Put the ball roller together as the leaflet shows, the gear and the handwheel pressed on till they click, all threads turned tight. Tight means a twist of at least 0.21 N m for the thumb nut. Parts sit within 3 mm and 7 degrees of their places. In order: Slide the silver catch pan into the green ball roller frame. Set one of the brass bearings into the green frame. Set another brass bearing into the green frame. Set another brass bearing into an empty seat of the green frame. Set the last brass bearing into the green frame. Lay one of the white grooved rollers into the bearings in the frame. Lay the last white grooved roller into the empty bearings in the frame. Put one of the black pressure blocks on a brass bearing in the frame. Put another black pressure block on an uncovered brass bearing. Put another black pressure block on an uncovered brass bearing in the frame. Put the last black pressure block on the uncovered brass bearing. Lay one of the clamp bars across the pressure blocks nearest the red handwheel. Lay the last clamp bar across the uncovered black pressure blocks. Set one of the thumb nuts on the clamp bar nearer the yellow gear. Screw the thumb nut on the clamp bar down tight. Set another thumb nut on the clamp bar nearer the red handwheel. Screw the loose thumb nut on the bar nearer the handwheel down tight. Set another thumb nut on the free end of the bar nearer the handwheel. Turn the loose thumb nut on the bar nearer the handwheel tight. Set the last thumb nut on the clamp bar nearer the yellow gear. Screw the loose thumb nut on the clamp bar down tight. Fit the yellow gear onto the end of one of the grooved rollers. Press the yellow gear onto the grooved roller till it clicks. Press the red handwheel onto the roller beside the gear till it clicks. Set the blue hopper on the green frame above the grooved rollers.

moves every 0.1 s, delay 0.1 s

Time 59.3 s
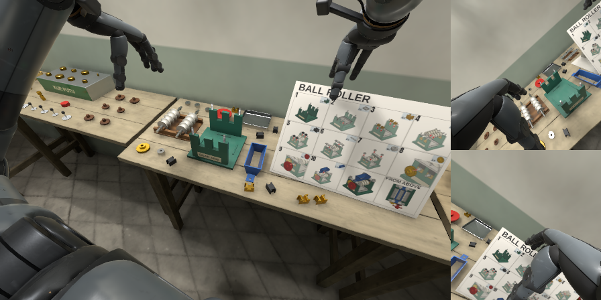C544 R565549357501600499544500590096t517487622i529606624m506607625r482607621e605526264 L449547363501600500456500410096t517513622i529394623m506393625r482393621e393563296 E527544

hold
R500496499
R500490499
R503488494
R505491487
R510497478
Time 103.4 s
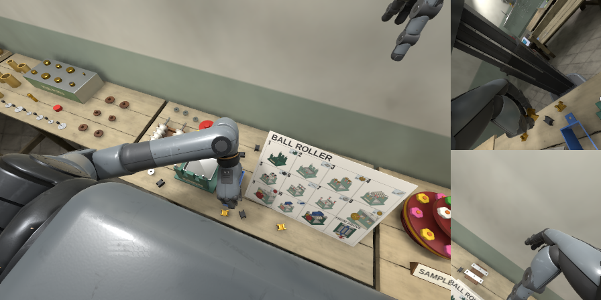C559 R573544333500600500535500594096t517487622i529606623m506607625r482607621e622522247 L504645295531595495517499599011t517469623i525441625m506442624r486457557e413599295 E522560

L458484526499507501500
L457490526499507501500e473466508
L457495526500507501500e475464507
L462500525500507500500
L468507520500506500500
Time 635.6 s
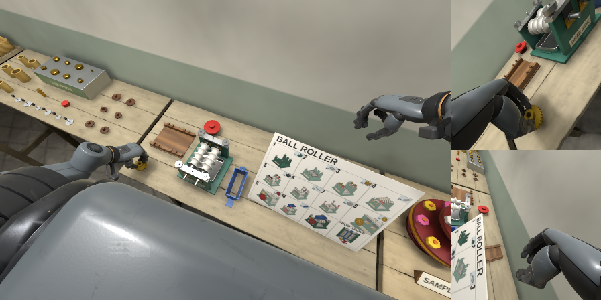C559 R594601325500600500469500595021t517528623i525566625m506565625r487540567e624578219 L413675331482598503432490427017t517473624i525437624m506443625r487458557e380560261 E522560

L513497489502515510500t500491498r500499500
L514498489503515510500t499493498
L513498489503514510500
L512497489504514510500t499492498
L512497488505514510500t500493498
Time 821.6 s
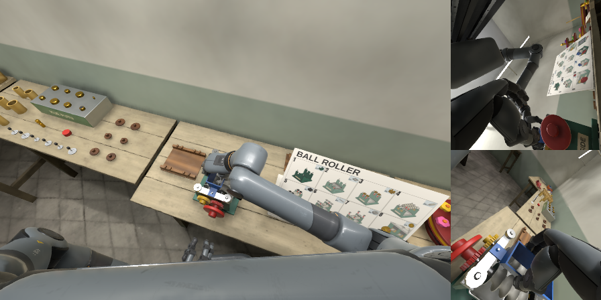C555 R493649324505598517406499533043t518514623i526574624m506574624r486543556e587614261 L483662270534501594437574522062t517492623i527414624m506414624r487460567e406607257 E497556

R500500500
hold
R500500501
Rt501524495i499489498
hold
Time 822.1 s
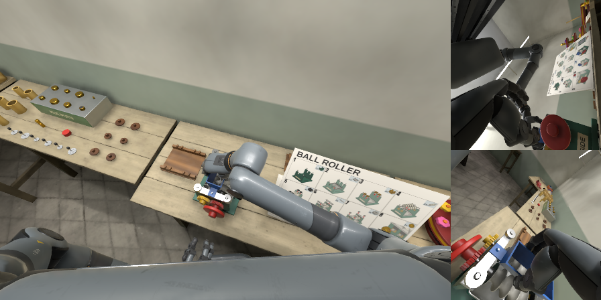C555 R493649324505598517406499533043t518514623i526574624m506574624r486543556e587614261 L484662270534501594437574522062t517492623i527414624m506414624r487460567e406607257 E497556

hold
hold
R500499500500499500500
hold
hold
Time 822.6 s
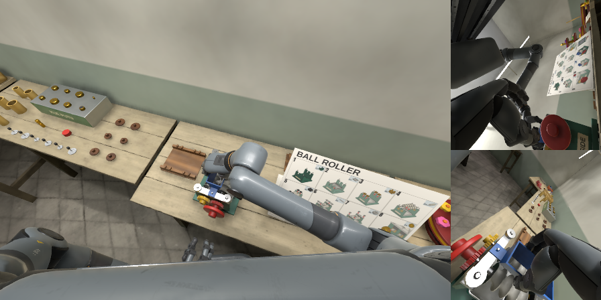C555 R493649324505598517405499532042t517515623i526574624m506574624r486543556e587614261 L484662270534501594437574522062t517492623i527414624m506414624r487460567e406607257 E497556

hold
R499500500499500500500
hold
R500501501498500501500
R501501501
R501501501498500501500
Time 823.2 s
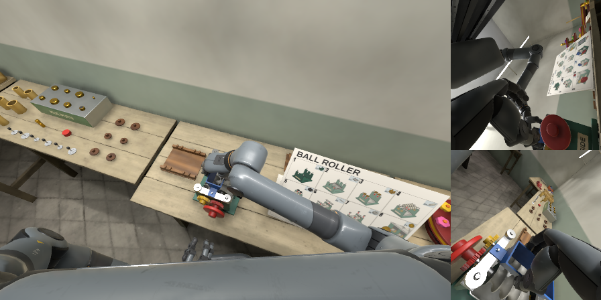C555 R493649324504599514405499532042t517515623i526574624m506574624r486543556e587614262 L484662270534501594437574522062t517492623i527414624m506414624r487460567e406607257 E497556

R501502502498500501500
R501503502497500501500
R501504502497500501500
R501505502
R500500501500500500500
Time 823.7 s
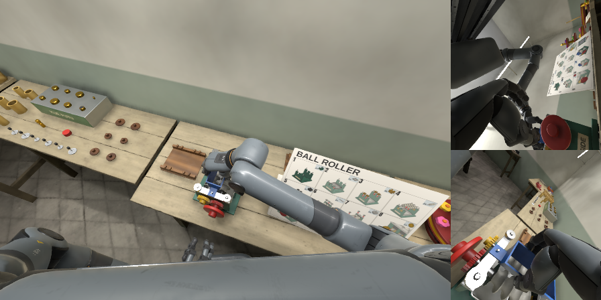C555 R493649324502599511405499532042t517515623i526574624m506574624r486543556e587614263 L483662270534501594437574522062t517492623i527414624m506414624r487460567e406607257 E497556

Rt500523496
R500500501
hold
hold
hold
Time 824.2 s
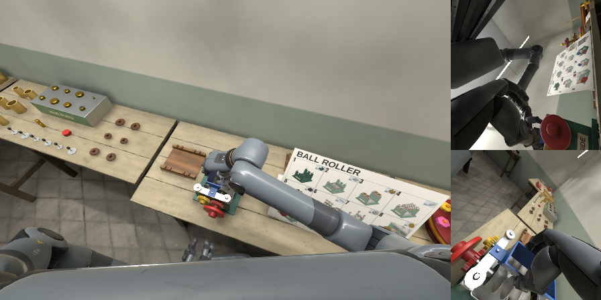C555 R493649324503599511405499532042t517515623i526574624m506574624r486543556e587614262 L484662270534501594437574522062t517492623i527414624m506414624r487460567e406607257 E497556

R501499501499500500500
R501499500
R500499499
hold
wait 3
Rt502523496m500487496
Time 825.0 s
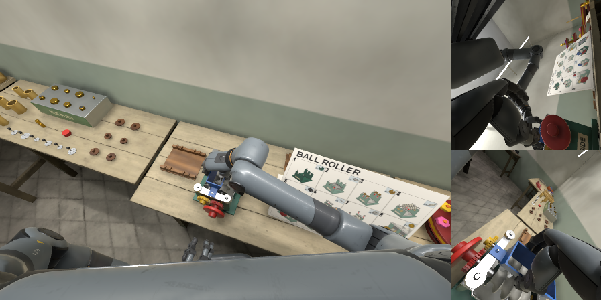C555 R493649324503599510405499532042t516515623i526574624m506574624r486543556e587614262 L484662270534501594437574522062t517492623i527414624m506414624r487460567e406607257 E497556

hold
hold
R500500499500501500500
R500500498
hold
hold
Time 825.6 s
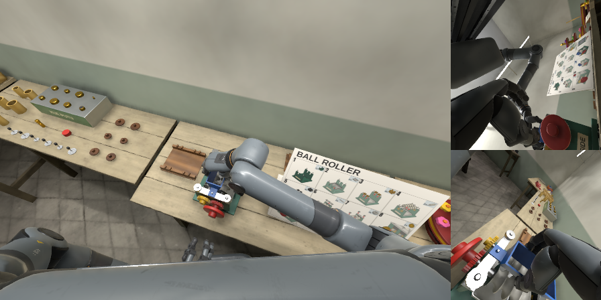C555 R493649323503599510406499533042t516515623i526574624m506574624r486543556e587614262 L484662270534501594437574522062t517492623i527414624m506414624r487460567e406607257 E497556

hold
hold
Rt503523496
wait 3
R500501499499500501500
R500502499498500501500
hold
R500502499499500501500
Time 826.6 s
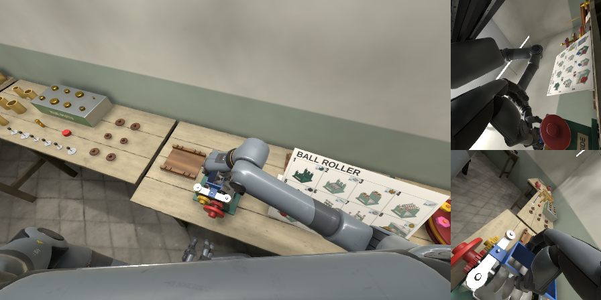C555 R493649323502600509406499533042t516515623i526574624m506574624r486543556e587614262 L484662270534501594437574522062t517492623i527414624m506414624r487460567e406607257 E497556

R500504499
R500504499499500501500
R500504499
R500504499498500501500
R500505499
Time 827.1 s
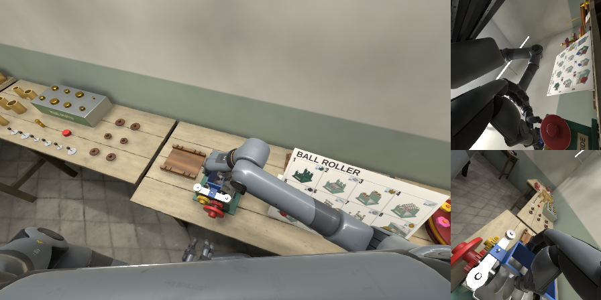C555 R493650324500600507406497534042t516515623i526573624m506574624r486543556e588614261 L483662270534501594437574522062t517492623i527414624m506414624r487460567e406607257 E497556

Rt504523496
R500504498
R500505498
hold
hold
R500501499t503517498i500492499m500490497
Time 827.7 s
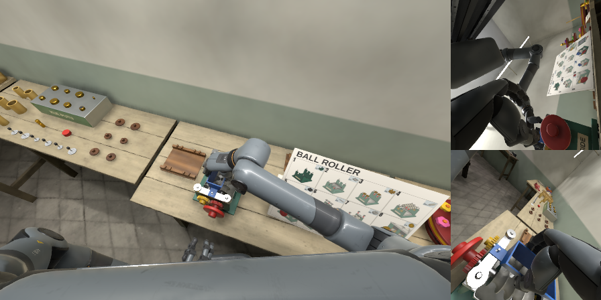C555 R493651324500600507406497533041t516515623i526573624m506574624r486543556e588614261 L483662270534501594437574522062t517492623i527414624m506414624r487460567e406607257 E497556

R500498500t501506500i500497500m500497500
R500498500t500499500i500501500m500501500
Rt500499500i500501500m500501500
Rt500499500i500502500m500502500
Rt500498500i500502500m500502500
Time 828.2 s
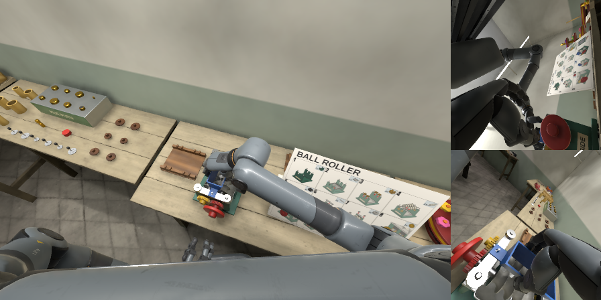C555 R493650324500600507406498533047t517512623i526576625m506576625r486543556e588614262 L484662270534501594437574522062t517492623i527414624m506414624r487460567e406607257 E497556

Rt500495500i501507500m500507500r500499502
Rt500494500i501508500m500508500r500499505
Rt500497500m500506500r500499505
Rt501500500r500499505
Rt500502500r500499505
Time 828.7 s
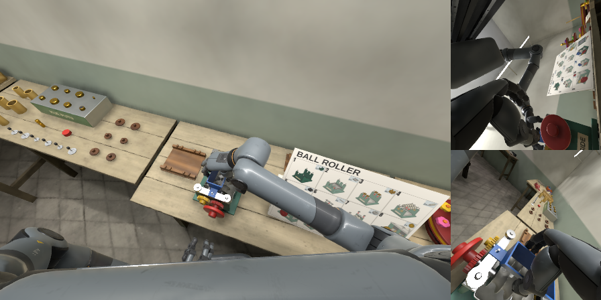C555 R493650324500600507406498534059t517508623i527584625m506584625r487541562e588614262 L484662270534501594437574522062t517492623i527414624m506414624r487460567e406607257 E497556

Rt500499500i500502500m500503500r500499504
Rt500498500i500503500r500499503
Rm500503500
Rr500500501
Rt500498500i500502500m500502500
Rt500497500i500503500m500503500
hold
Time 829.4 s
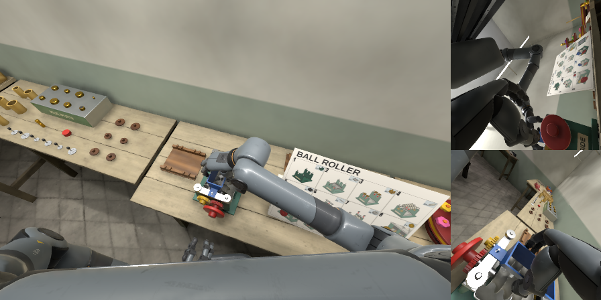C555 R493650324500600507406498534067t517505623i527589625m506589625r487540566e588614262 L484662270534501594437574522062t517492623i527414624m506414624r487460567e406607257 E497556

hold
Rt500498500i500502500m500502500
Rt500497500i500503500m500503500
Rt500497500
hold
Rt500498500i500502500m500502500
R500499500t500497500i500503500m500503500
R500496500t500498500i500502500m500502500
R500487500t500498500i500502500m500502500
R500477500t500498500
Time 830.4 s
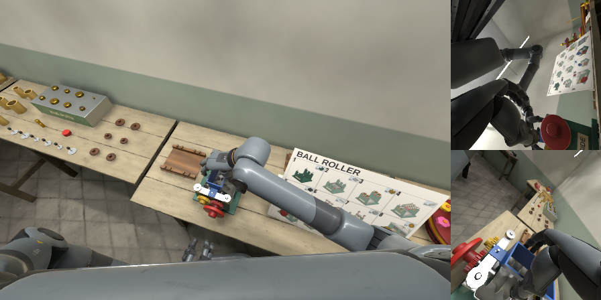C555 R493649324500600506406498534078t516499623i528594625m506595625r487540566e588613262 L484662270534501594437574522062t517492623i527414624m506414624r487460567e406607257 E497556

R500469500
R501464501i500501500m500501500
R506462501
R514464500i500501500m500501500
R524468500
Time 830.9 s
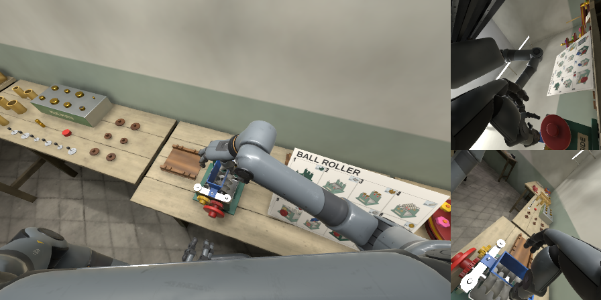C555 R495631324500600507406498534082t516497623i528596625m506596625r487540566e590610268 L484662270534501594437574522062t517492623i527414624m506414624r487460567e406607257 E497556

R532473500
R537477499e520491489
R537479499
R530484500
R520490500
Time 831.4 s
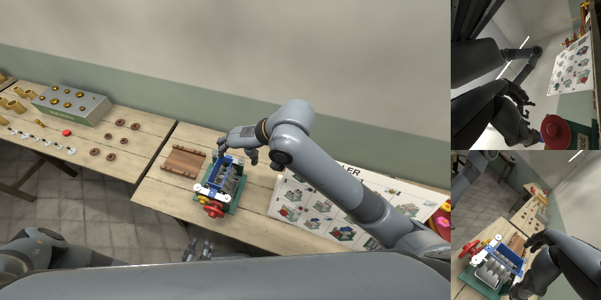C555 R513617324499600507406497534082t516497623i528596625m506596625r487540566e601605263 L483662270534501594437574522062t517492623i527414624m506414624r487460567e406607257 E497556

R510495501
hold
hold
hold
hold
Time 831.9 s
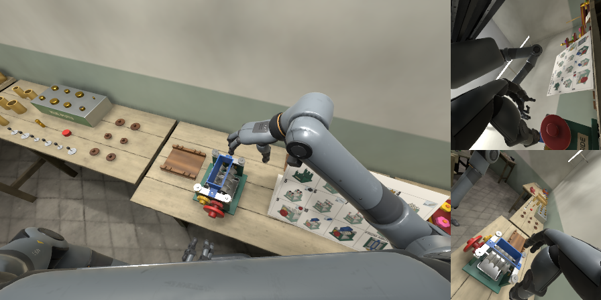C555 R517615325500600506406498534082t516497623i528596625m506596625r487540566e602605262 L484662270534501594437574522062t517492623i527414624m506414624r487460567e406607257 E497556

hold
hold
hold
hold
hold
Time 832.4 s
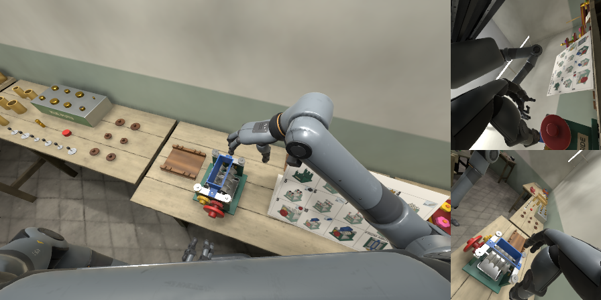C555 R517615325500600506406498534082t516497623i528596625m506596625r487540566e602605262 L484662270534501594437574522062t517492623i527414624m506414624r487460567e406607257 E497556

hold
hold
hold
hold
hold
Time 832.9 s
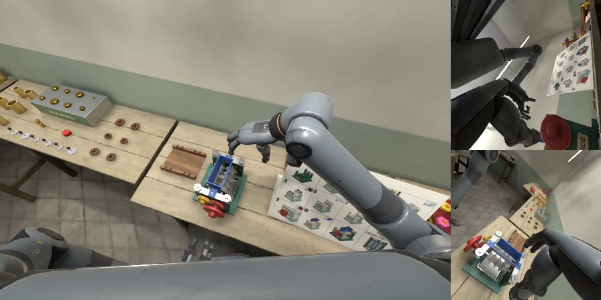C555 R517615325500600506406498534082t516497623i528596625m506596625r487540566e602605262 L484662270534501594437574522062t517492623i527414624m506414624r487460567e406607257 E497556

done
